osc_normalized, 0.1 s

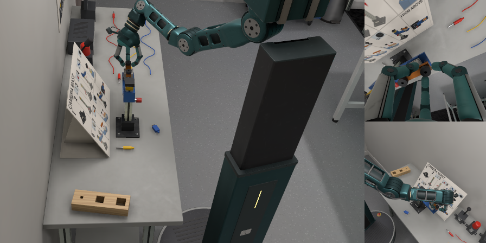R 536 287 230, -4 -1 -100, 27 -96 0, 32, tips 0 -24 152, 21 12 153, -21 12 153. Base. Camera -960 754 1360, 66 -33 -68, -35 -93 12

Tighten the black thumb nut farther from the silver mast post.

[0.000, 0.000, 0.000, 0.001, 0.000, -0.012, 0.65, 0.000, 0.012, 0.000, -0.014, -0.008, 0.000, 0.017, -0.009, 0.000, 0.000, 0.000, 0.000]
